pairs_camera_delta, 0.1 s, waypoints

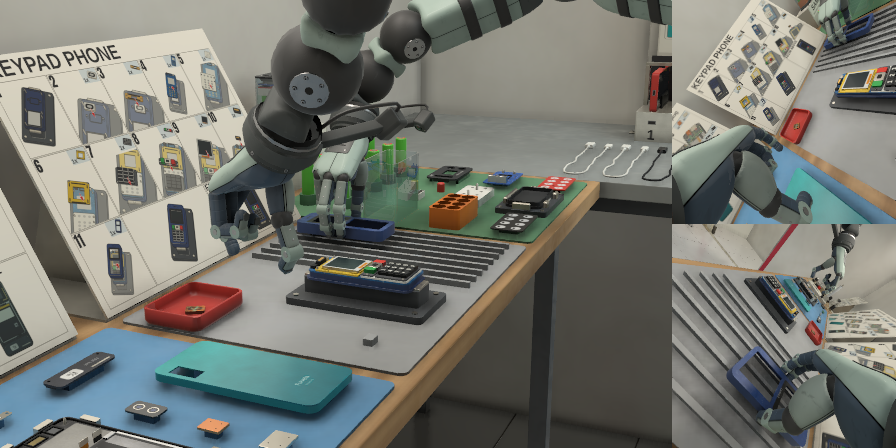R 12 -1 1192, 1 96 27, -44 24 -86, 46, tips 13 10 105, 20 68 105, 5 69 105, -8 34 48. L -69 31 828, 2 96 27, 69 18 -70, 40, tips 13 -3 97, 13 -76 98, 5 -36 62, -8 -34 55. Base. Camera 354, -2 -96 -28

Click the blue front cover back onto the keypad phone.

R: position x=+5 y=-14 z=-65 grip=-15 thumb thumb_x=+3 thumb_y=+32 thumb_z=-8 index index_x=-1 index_y=-18 index_z=-3 middle middle_x=-1 middle_y=-16 middle_z=-4 ring ring_x=+0 ring_y=+0 ring_z=-1 | L: position x=+0 y=+0 z=+0 rotation rx=+0.1 ry=-0.5 rz=-0.7 thumb thumb_x=+0 thumb_y=+0 thumb_z=+0 index index_x=+0 index_y=+0 index_z=-1 middle middle_x=+0 middle_y=+0 middle_z=+0 ring ring_x=+0 ring_y=+0 ring_z=+0 | base forward=+0 left=+0 turn_left=+0.0
